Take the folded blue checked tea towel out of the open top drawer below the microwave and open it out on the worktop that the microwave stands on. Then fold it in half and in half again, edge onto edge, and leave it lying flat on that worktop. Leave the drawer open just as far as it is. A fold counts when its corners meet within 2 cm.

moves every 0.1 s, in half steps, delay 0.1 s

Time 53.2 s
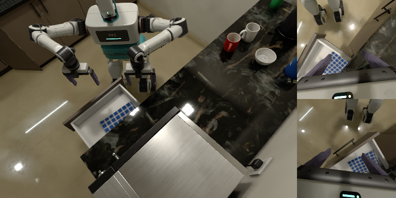C563 R387730395500600500600500496128e332675445 L469733391500600500600500496128e524679442

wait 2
L500500500500496500500
L502498500500492500500
L504498500498488500500
L506498502498484498500
L506496502498478498500
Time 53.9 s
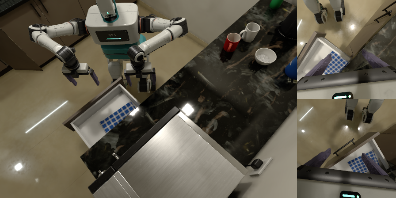C563 R387730395500600500600500496128e332675445 L470733392500600499600500503128e524679443

L508496502496474500500
L510496502496468500500e510504504
L510494502496464500500e508504504
L510494502496460500500e508500506
L514492503494456500500e510498508
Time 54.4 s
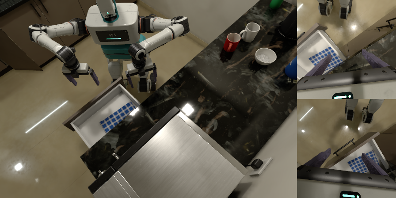C563 R387730395500600500600500496128e332675445 L472732392502600496595500533128e526679444

L514492503494452500500e512498511
L514492505494450500500e510498510
L516492505492446502500e512500511
L516492505492442502500e513500513
L516490505492440504500e511498513
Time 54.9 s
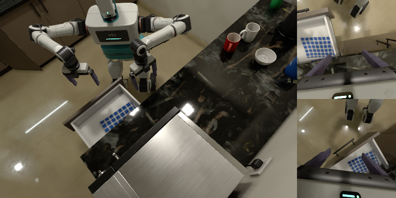C563 R387730395500600500600500496128e332675445 L476730393504599491568504573128e530678448

L516490505490438504500e513500513
L518490505490436504500
L518490505490436506500
L516492507488434507500
L518490507486432509500e517504515
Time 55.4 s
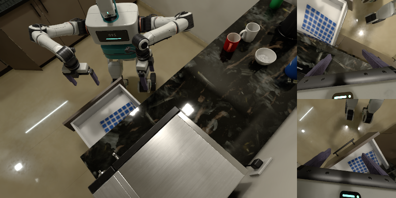C563 R387730395500600500600500496128e332675445 L481727395508599485513514598128e533677452

L518490505488434509500e516508511
L516492505488434509500e513504513
L516490505485434511500e513502515
L516490507485434513500e513502517
L516490507485436513500e513502515
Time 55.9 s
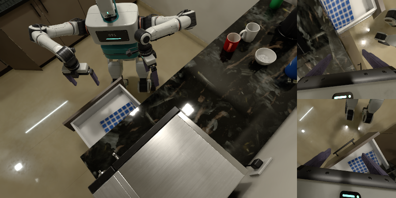C563 R387730395500600500600500496128e332675445 L486724396510597477450525583128e537679456

L516492507485438513500e511502513
L516492505485438513500e511502513
L514492505485442513500e509504512
L512492505485444515500
L512492507487448515500
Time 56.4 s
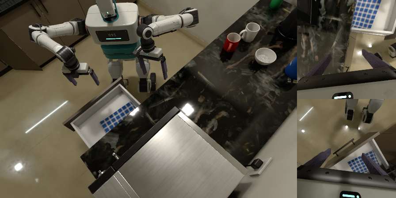C563 R387730395500600500600500496128e332675445 L490722398513594470410524537128e541680460

L512492505487452515500
L512494505487454513500
L510494504489458514500
L508494504489462512500
L508496502489466512500
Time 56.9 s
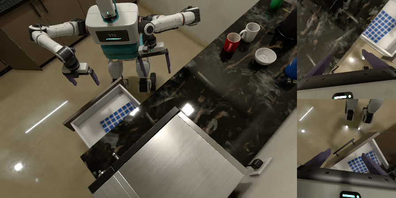C563 R387730395500600500600500496128e332675445 L493720399514593465401514495128e543680462

L508496502491470512500
L506498502494474510500
L504498502494480506500
L502498502496484506500
L502498502496488504500
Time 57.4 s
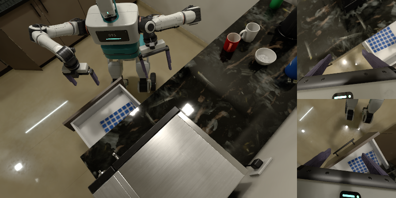C563 R387730395500600500600500496128e332675445 L495719400516591461406502466128e544681464

L502498500498492502500
hold
hold
R500500500500500500470
R502500500
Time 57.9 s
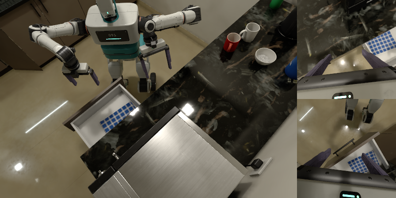C563 R387730395500600500600500496128e332675445 L495719400517591461408500461128e544681464

R504500498500500500460
R510502496500504498462
R514502497500510496481
R518502495502520492500
R522502495505528488497
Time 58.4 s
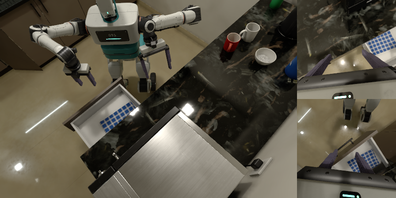C563 R390730394503600501599497488073e333675444 L495719400517591461408500461128e544681464

R524502493505532486500
R526502493503534488497
R528502491503534488500
R530502491503534486500
R530502491503534486500e500498502
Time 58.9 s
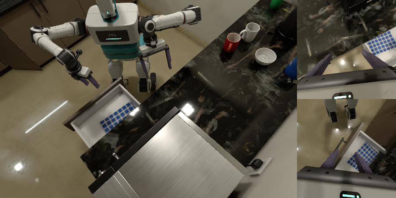C563 R397731392516599501589486456067e333677443 L495719400517591461408500461128e544681464

R530502491505534486495e500496502
R531502489505534486500
R529504489503532486497
R529502489503532486500
R531500489503534486497
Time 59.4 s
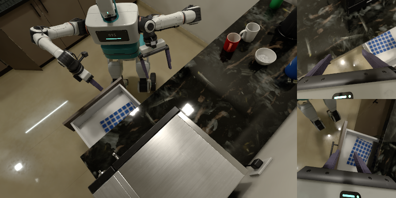C563 R405732389527596498570479432059e333676443 L495719400517591461408500461128e544680464

R531502489503534486500
R529502489503534486497
R529502489505532486500
R531502489505532486500e504492504
R531502489503534488500
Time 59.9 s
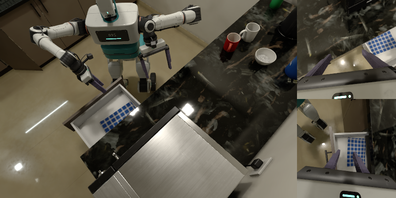C563 R414732386538592490538474411053e333676443 L495719400517591461408500461128e544680464

R529500489503534488495
R527500487503534486500
R529502487503532486497 L500500500
R529502487503532486500
R527502489505534486497
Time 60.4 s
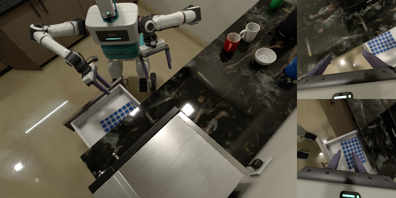C563 R422733383544587479505474403045e334673445 L495719400517591461408500461128e544680464

R527500489505534486500
R529502487503534486497
R527500487503534486500e522474511
R527500489503532488500
R527500487503532488500
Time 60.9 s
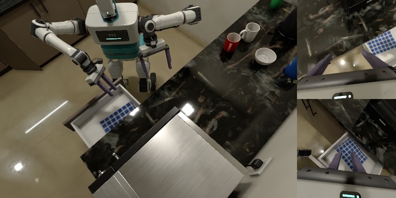C563 R430733379546582467470479407039e339667447 L495719400517591461408500461128e544680465

R527504487505534486495
R525502487505534486500
R525500489503534486497
R525502489503534486500
R523504489505534488497
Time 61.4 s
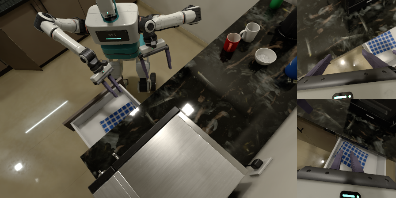C563 R437734376544578455440488421031e350660451 L495719400517591461408501461128e544680464

R521506487505534488500
R519506487503532488500
R510504494500520492500e524494507
R504502500e483516483
Re465528470
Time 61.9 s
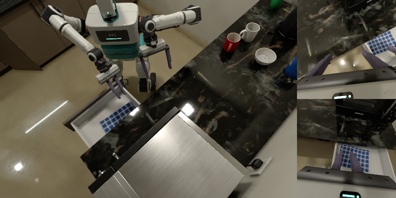C563 R441735374539575447423496436028e358658452 L495719400517591461408500462128e544681464

Re461534466
Re462540464
Re462544464
Re466550462
Re470554463
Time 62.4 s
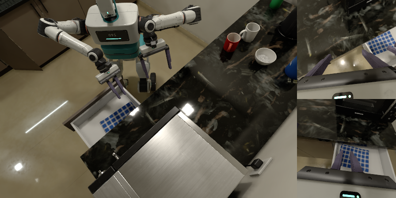C563 R441735374539575447423495436028e348669442 L495719400517591461408500462128e544680465

R502502496500502498497e478554465
R510510490502512494500e501538474
R523526483502520492500e529520481
R535552474500514494500
R539578468500506498500
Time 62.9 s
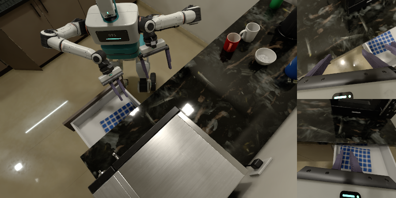C563 R445741370537574445417500444025e351679435 L495719400517591461408500461128e544681464

R538590464
R536592464
R534592465
R529584469
R517550483
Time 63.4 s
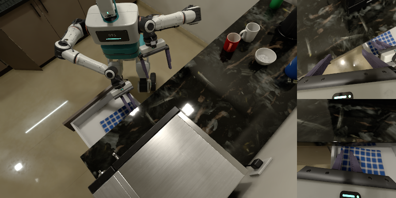C563 R455766360537575445417500445025e364694427 L495719400517591461408500461128e544681465

R504514494
hold
hold
R511514478
R524526459
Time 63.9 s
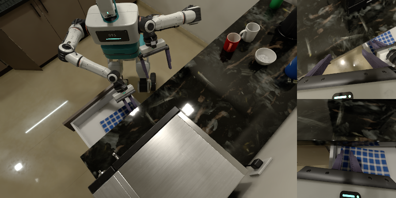C563 R457769358537574444417500445025e367697426 L495719400517591461408500461128e544681465

R528532451
R526530453
R520530463
R515530475
R509522486
